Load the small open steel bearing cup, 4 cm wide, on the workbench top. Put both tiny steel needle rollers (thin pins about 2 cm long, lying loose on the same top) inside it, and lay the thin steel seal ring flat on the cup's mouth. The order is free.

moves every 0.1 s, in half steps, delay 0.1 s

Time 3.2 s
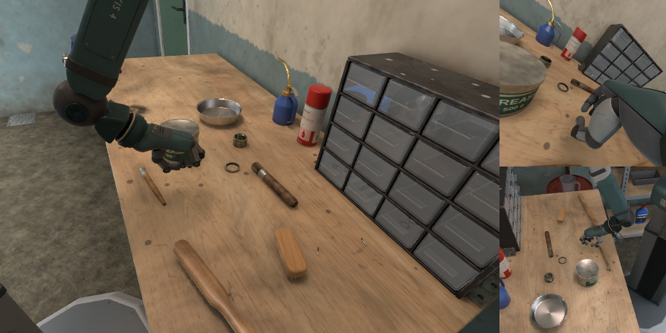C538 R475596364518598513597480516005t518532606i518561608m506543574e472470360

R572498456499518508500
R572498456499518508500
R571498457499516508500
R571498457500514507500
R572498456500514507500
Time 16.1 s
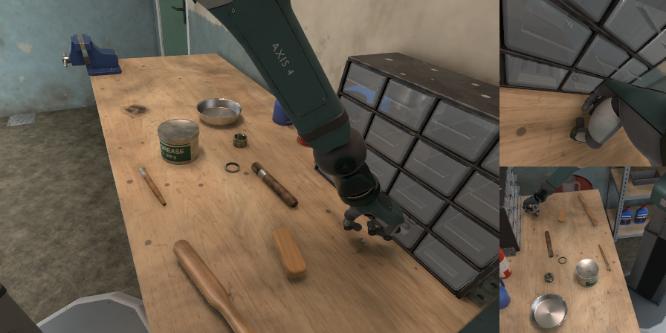C538 R569607334501599511598501481008t518530606i518564608m507544574e475496332

R500522497
R499516498
R500510500
R500504500
hold
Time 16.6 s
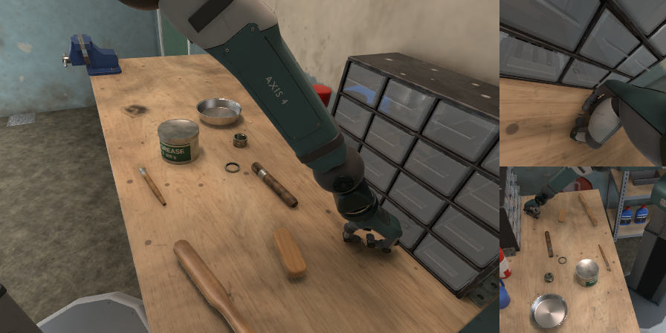C538 R570611333502599511598500481008t518530606i518563607m507544574e474501332

hold
R500502500t500505500i501496500
hold
Ri500495500
Ri500496500
Ri500496501
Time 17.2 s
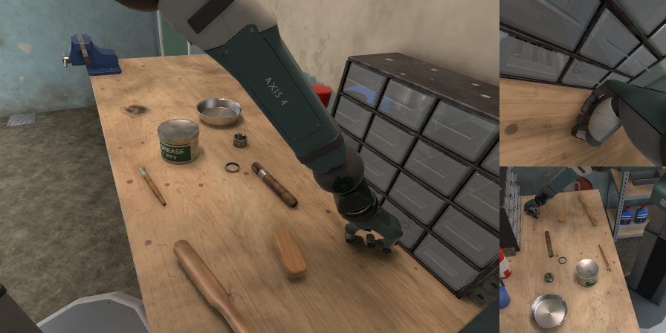C538 R570612333502599511598500481001t518535606i518558607m507544574e474501332

Rt500497501i501496501
Ri501496500
R498504501500500500500t500497500i501495500
Rt500501499i500499499
Rt500504499i500498499m500500497
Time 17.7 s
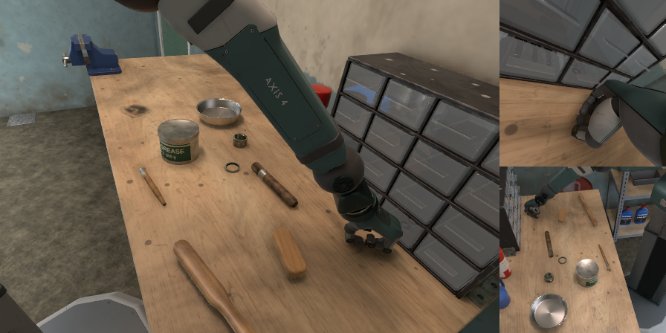C538 R570612333502599511598500481000t518533606i520552607m507544574e474502332

hold
Rm500500497
Rt500503500i500499500m500500497
Ri500499500m500500497
Rm500500497
